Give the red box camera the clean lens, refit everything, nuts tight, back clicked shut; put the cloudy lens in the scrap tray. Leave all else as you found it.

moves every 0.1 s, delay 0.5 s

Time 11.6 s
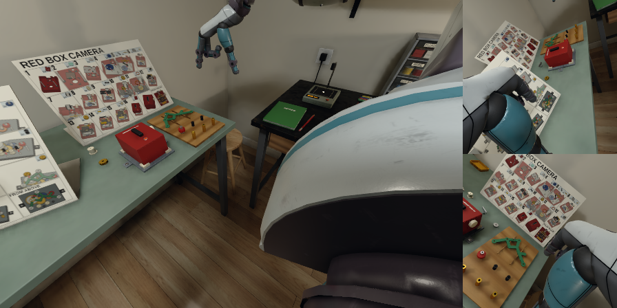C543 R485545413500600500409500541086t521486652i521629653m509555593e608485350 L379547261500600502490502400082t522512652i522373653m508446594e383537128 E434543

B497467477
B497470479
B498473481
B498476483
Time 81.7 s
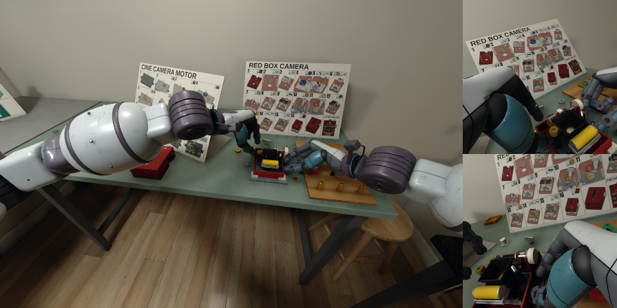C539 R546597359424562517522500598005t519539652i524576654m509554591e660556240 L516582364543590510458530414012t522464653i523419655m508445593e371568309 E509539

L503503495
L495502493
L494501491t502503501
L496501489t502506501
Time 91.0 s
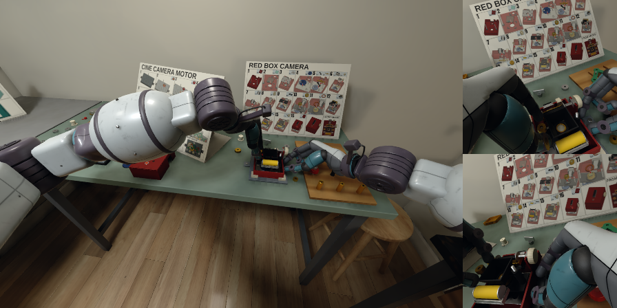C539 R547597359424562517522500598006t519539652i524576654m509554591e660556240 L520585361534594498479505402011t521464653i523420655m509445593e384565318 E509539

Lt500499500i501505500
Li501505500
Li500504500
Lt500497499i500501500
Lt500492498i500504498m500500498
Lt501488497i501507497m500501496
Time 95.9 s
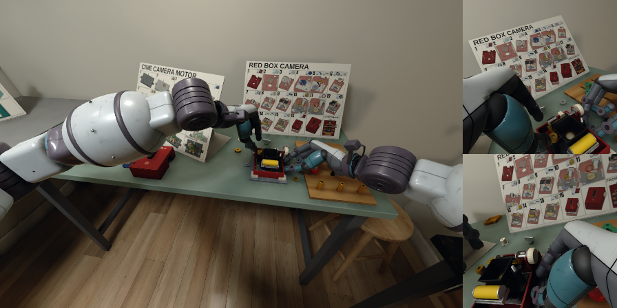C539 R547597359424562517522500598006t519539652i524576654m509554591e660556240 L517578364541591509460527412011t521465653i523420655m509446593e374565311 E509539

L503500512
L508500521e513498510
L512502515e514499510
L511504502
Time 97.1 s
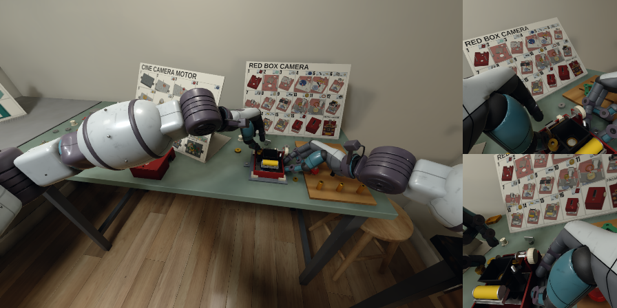C539 R547597359424562517522500598006t519539652i524576654m509554591e660556240 L521583368543590510458529414006t520460652i523420655m509446593e376568312 E509539

L506503490t513508503
L498502491t511500501
L484499500t503497500e486495492
L477498512t501497500e483491491
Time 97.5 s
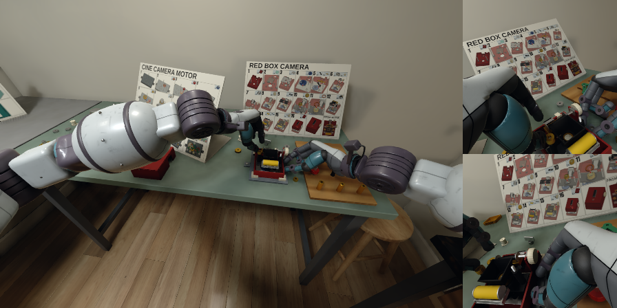C539 R547597359424563517522500598006t519539652i524576654m509554591e660556239 L521582365543590510459530414005t515459651i523420655m509446593e376569311 E509539

L487498523t497496499e494493498
L502499525t496496499
L511502515t496497499
L511504502
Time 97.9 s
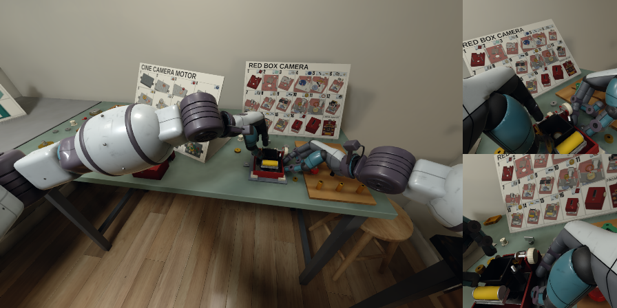C539 R546597359424562517522500598006t519539652i524576654m509554591e660557240 L522583361543590510458529414016t524470654i523420655m509446593e376570312 E509539

L503503495
L495501493
L494501491t502503501
L496501489t502506501
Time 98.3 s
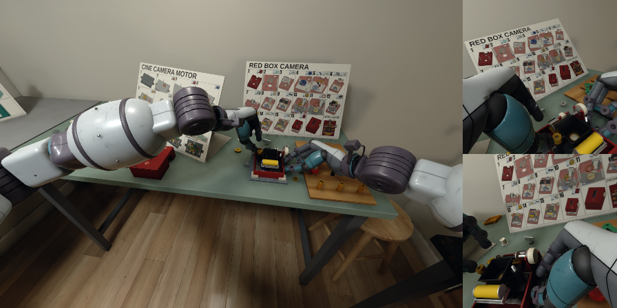C539 R547597359424563517522500598006t519539652i524576654m509554591e660556240 L519582368543590510458529414013t524466654i523420655m509446593e374567311 E509539

L500501488t503509502
L504500488t504513503
L507501490t506517504
L509502491t509519505
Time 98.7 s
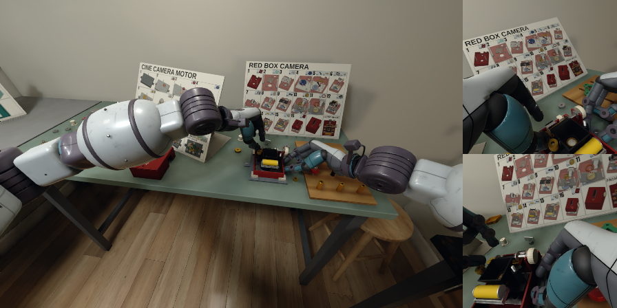C539 R547597359424562517522500598006t519539652i524576654m509554591e660556240 L521583368543590510458529414006t520460652i523420655m509446593e376568312 E509539

L505502486t512522505
L500502482t516524505e497500498
L494499488t519527506e493496496
L490496496t521530506
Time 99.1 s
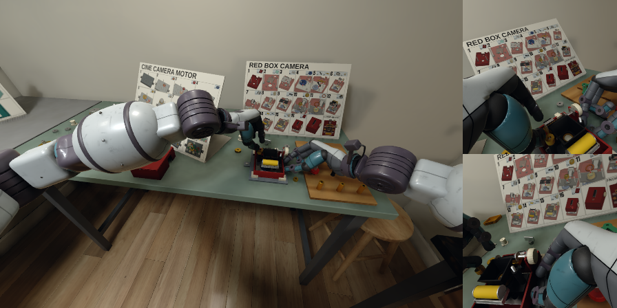C539 R547597359424562517522500598006t519538652i524576654m509554591e660556239 L521582365543590510459530414000t516453650i523420655m509446593e376569311 E509539

L489495506497496501500t509509502
L491496508493493502500t495491499
L497498503491491503500t491486498
L502500499490489504500t492488498
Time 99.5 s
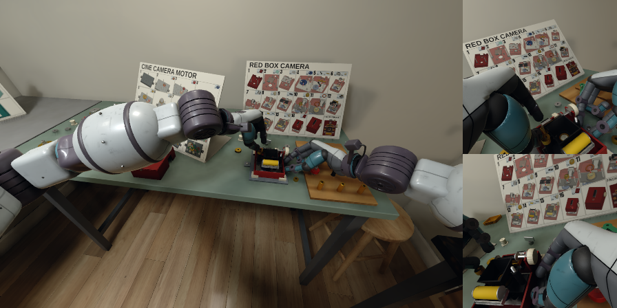C539 R547597358424562517522500598006t518538652i524575653m509554591e660556239 L521582362542590511458530414000t511452649i523420655m509446593e376568311 E509539

L504501498489489504500
L504502498490491503500
L503506499493493502500
L501509500496496501500t500499500e508498505
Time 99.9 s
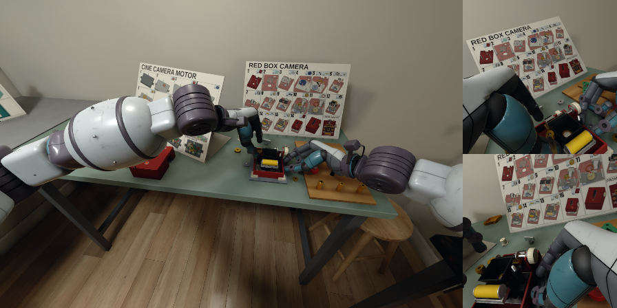C539 R546597359424562517522500598006t519539652i524576654m509554591e660556240 L518580363541591508462525411024t529477655i523419655m509446593e375566312 E509539

L499511500498498501500
L498511500
L498508500
hold
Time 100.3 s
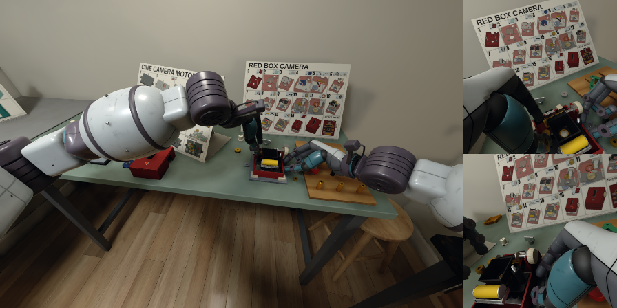C539 R546597359424562517522500598006t519538652i524576654m509554591e660556240 L520581362536593499475509403012t521465653i523419655m509446593e383564317 E509539

hold
L498500501
Lt500498500i500502500
Lt500495500i501505500
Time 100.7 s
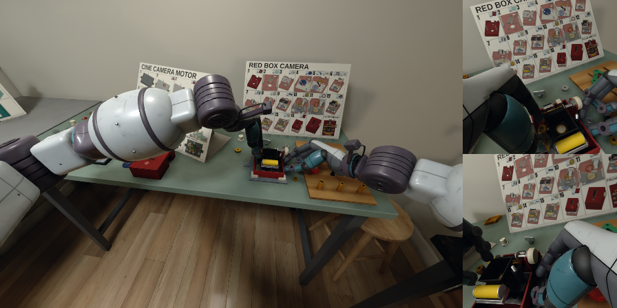C539 R547597359424562517522500598006t519539652i524576654m509554591e660556240 L520585361534594497480505402011t521465653i523419655m509446593e385565318 E509539

hold
Lt500495500i501505500
Lt500501500i500505500
Lt500501500i500505500
Lt500497499i500501499
Lt501491498i501505498m500500499
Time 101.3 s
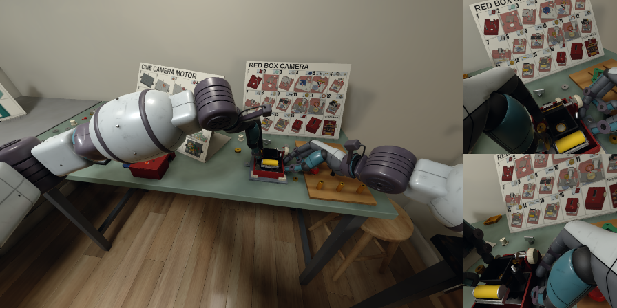C539 R547597359424562517522500598006t519539652i524576654m509554591e660556240 L520585361534594497479505402009t522463653i523421655m509446593e385565318 E509539

Lt501489498i501506498m500501496
Lt501492498i501505499
Lt501491498i501506498m500500496
Lt501490498i501507498m500500496
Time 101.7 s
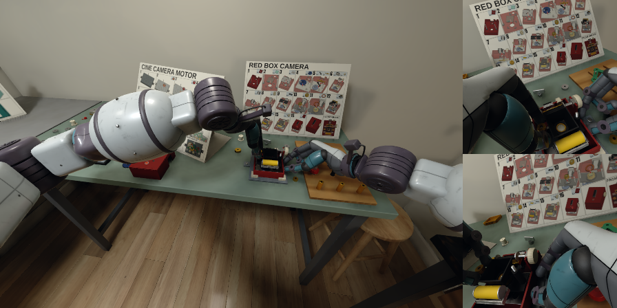C539 R547597359424562517522500598006t519539652i524576654m509554591e660556240 L520585361534594497479505402005t521462654i524427655m509446593e385565318 E509539

Lt501489497i501509497m500500496
Lt501488496m500500496
Lt502486496i502510497m500500496
Lt502485496i502512496m500500496
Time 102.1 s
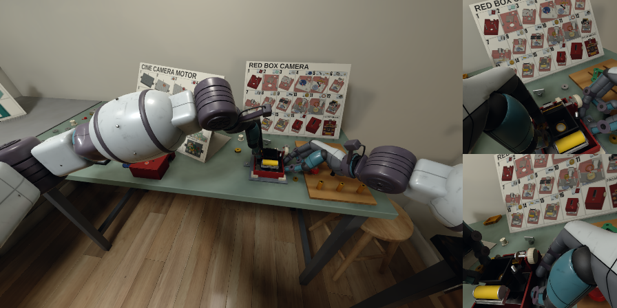C539 R547597359424562517522500598006t519539652i524576654m509554591e660556240 L520585361534594497479505402001t521459653i524428654m509447590e384565318 E509539

Lm500500496
L498499502m500499497
hold
L498499501
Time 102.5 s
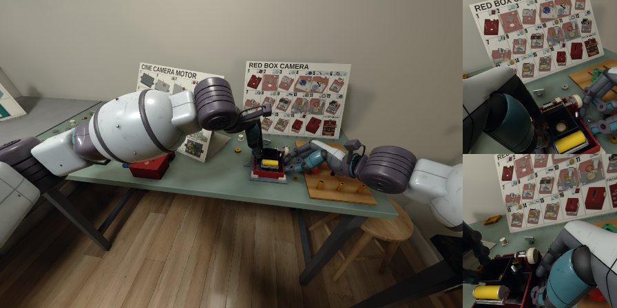C539 R547597359424562517522500598006t519539652i524576654m509554591e660556240 L520585361534594497479505402001t521459653i524429654m509446585e384565318 E509539

L498498501i502511496m500499499
hold
hold
hold
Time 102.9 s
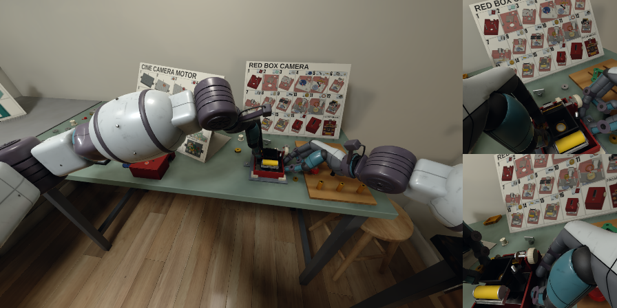C539 R547597359424562517522500598006t519539652i524576654m509554591e660556240 L520585361534594497479505402001t521459653i524429654m509446580e385565318 E509539

L498498501t502487496i501509497
L498498501t502489497i501508498
L498498501t501493498i500504499
L498498501
Lt501491498i501507498
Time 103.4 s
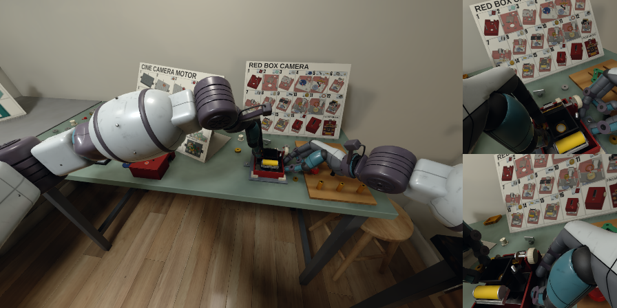C539 R547597359424562517522500598006t519539652i524576654m509554591e660556240 L520585361534594497479505402001t521459653i525429654m509444579e385565318 E509539

Lt501493498i501506498
Li501505498
hold
R488502500t503498501 L498500501m500500501
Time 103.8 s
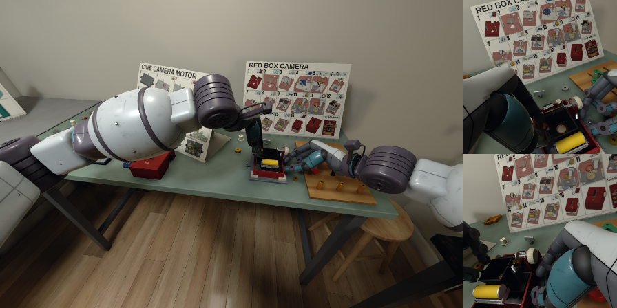C539 R547597359424562517522500598006t519539652i524576654m509554591e660556240 L520584361534594497479505402002t521459653i524428655m509444579e385565319 E509539

R491501499t503497501i500504501 L498496501
R496500499t503495501i499506501m500500501 L497492501
R501499499t503494501i499506501m500500502 L492489498
R506496498t503494501i499506501 L485488495t501494499
